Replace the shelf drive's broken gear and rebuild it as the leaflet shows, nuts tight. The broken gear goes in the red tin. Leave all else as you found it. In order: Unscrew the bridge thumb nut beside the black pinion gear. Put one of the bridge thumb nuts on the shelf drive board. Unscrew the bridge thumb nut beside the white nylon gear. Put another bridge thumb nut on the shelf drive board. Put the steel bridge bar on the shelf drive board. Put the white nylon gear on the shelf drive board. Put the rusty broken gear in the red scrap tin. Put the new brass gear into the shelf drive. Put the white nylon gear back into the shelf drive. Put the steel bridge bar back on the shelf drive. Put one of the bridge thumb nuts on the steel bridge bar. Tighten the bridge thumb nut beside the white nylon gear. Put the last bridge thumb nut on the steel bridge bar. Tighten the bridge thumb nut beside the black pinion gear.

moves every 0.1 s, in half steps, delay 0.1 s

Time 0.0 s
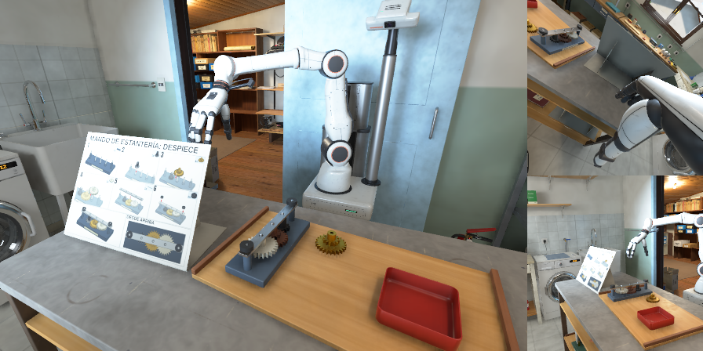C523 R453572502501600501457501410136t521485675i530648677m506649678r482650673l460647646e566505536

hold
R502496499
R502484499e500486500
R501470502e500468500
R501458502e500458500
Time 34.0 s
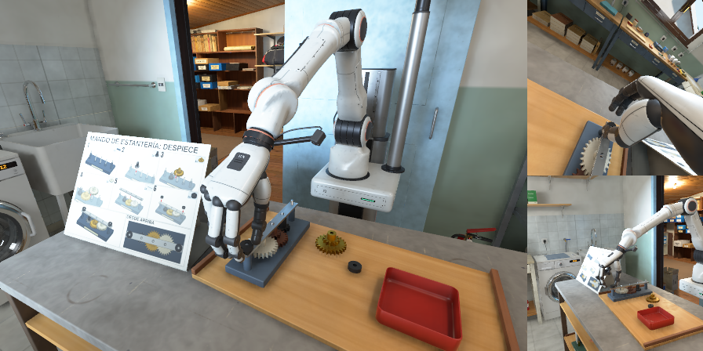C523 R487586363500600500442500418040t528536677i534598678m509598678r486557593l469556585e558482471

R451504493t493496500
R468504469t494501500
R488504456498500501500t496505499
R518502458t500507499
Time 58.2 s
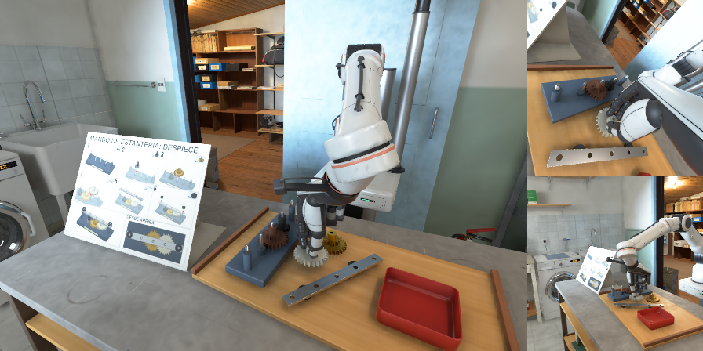C523 R523598374499600500490499599009t521551676i534580678m508583678r485561579l469559572e561505437

R498522504
R498514504
R500506503
Rt500512496i498493498m500493497
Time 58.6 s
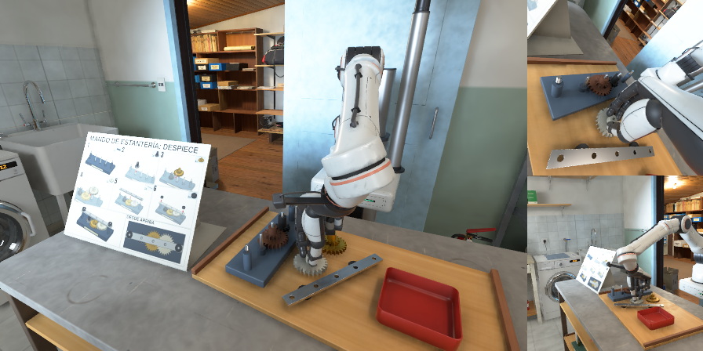C523 R523603374500600500490500599009t521551676i534580678m508583678r485561579l469559572e561507436

hold
hold
Rt500507498i499497498m500496498
Rt500501500i500500499m500500501
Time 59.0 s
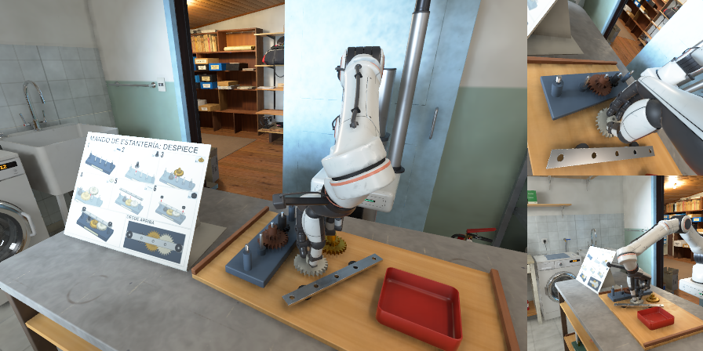C523 R523603374500600500490500599010t521550676i534580678m508583678r485561579l469559572e561507436

R500496503t500499500i500501500m500501500
R500492503t500499500i500501500m500502500
R497480502t500499499i500502500m500502499
R494466505500498500500t500498500i500503500m500503500
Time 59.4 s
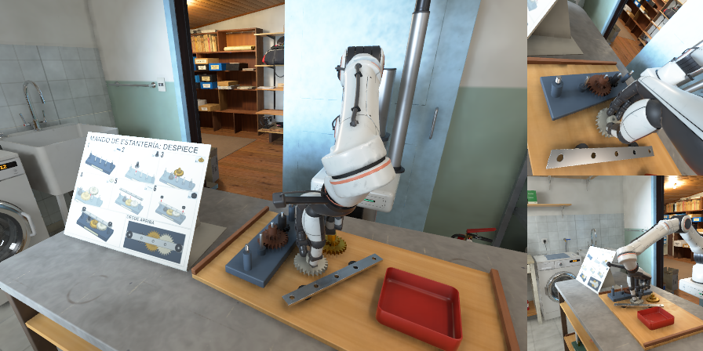C523 R523602374500600500490500599014t521548676i534582678m508585678r485561579l469559572e561507436

R482452516500490500500t500491500i500511500m500508500r500500504l501498504
R468444528500482500500t500486500i500515500m500513500r500498505l500498504
R450446540500472500500t500483500i499517500m501516500r500497510l501497508
R439452548500466500500t500486500i499514500m501514500l500499505
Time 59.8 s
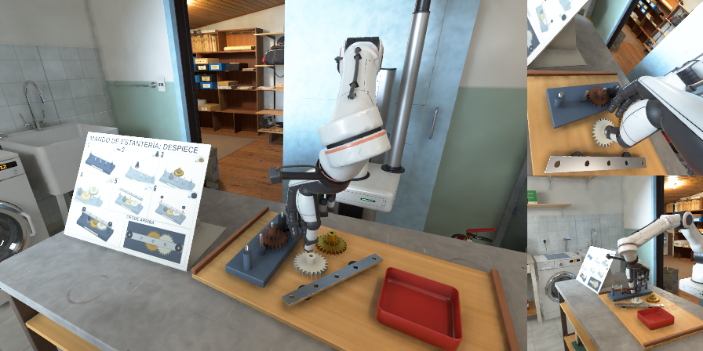C523 R518592378500600499479501598038t521537676i534596678m508596678r486559584l469557576e561501441

R440458550501466502500r500500505l501500504
R449464542501470502500i500504500r500500503l501500502
R458474533501476502500r500500503l501500502
R468486528501482502500l500500502
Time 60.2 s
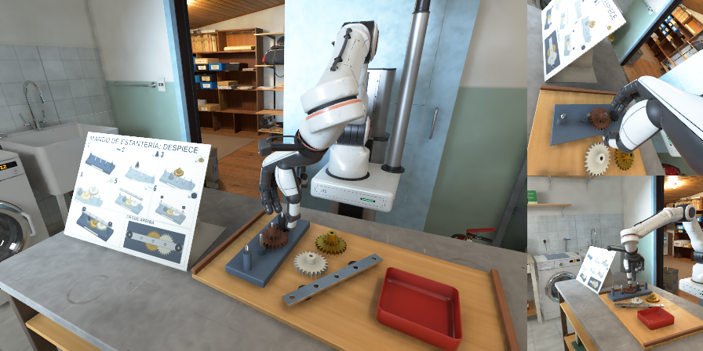C523 R506583388501600499456501590060t521526676i533607678m509607678r486558591l469556582e561491452

R481502518501490502500r500499502l500500502
R492512509
R498510504l501499501
R500504503500500503500l501499501
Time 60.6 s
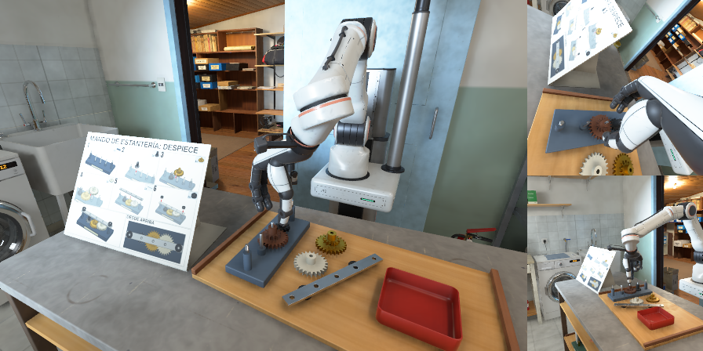C523 R502584391501600500450501587060t521526676i534607678m509607678r486557594l469556584e561489456

hold
R500498503
hold
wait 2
R501510502t500505500i500495500m500494500
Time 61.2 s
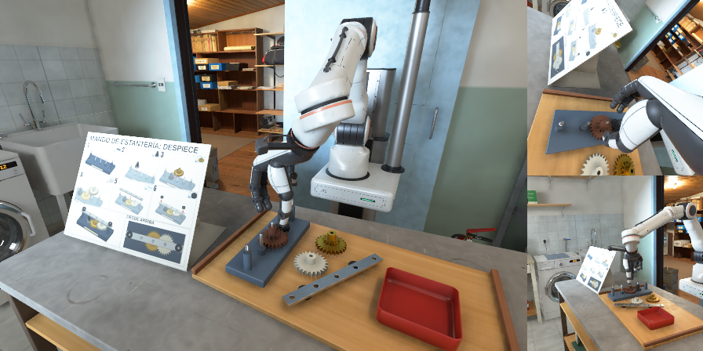C523 R502585391500600500450500587060t521526676i534607678m509607678r486557594l470555585e561489456

R502522499t500511500i500489500m500489500
R500532500t500511500i500489500m500488500
R500536500t500510500i500489500m500488500
R501530502t500509500i500489500m500488500
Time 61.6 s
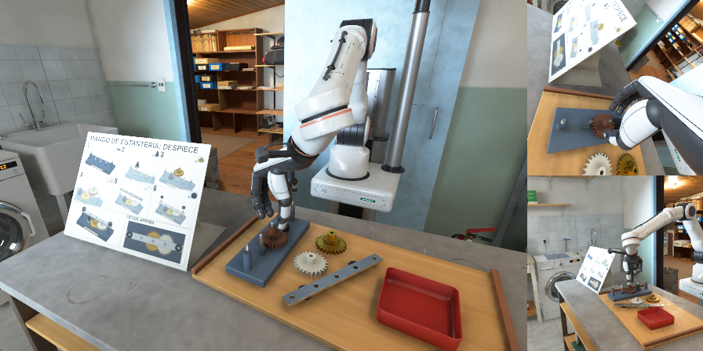C523 R502589390500600500450500587041t521535676i534597678m509597678r486557594l470555585e561490454

R501518502t500509500i500489500m500488500
R500506503t500509500i500490500m500494500
Rt500509500i500495500m500499499
Rt500499500i500499500m500498499
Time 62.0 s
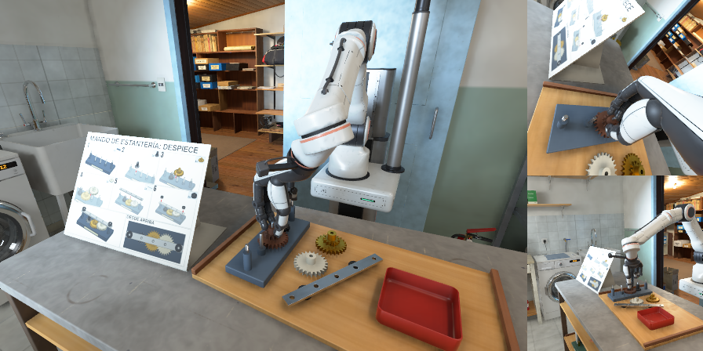C523 R502594390500600500450500587017t521546676i534584678m509584679r486557594l470555585e560491453

Rt501504498i499497498m500494498r500501497l500501498
Rt502511496i498494497m499491497r500500496l501500496
Rt502516495i498492497m499490496r500500496l501501496
R501496502t501516495m499490496r500500496l501501496
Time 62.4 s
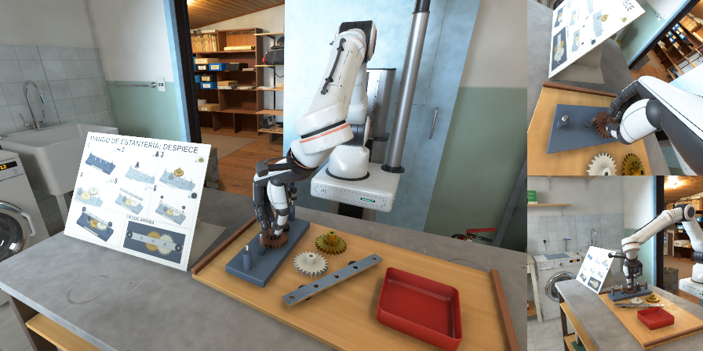C523 R502594390500600500450500587013t522548676i533582677m509583678r486557591l470556582e560491453

R501488502t501517495i499491498m500490496r500500496l501501496
R501476502t500516495i499491497r500501496
R501464502t500517494i498490497m500489495r500501496l500501497
R500458503i498491497r500501496l500501497
